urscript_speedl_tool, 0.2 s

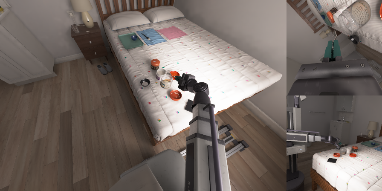R 233 470 447, -36 39 85, -17 86 -47, 3. Base. Camera 639, 0 84 55, 100 0 0

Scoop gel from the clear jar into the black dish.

speedl(in_tool([-0.034, 0.010, 0.007, -0.01, 0.28, -1.80]), a=5)
rq_move(255)
set_base([0.000, 0.000, 0.00])
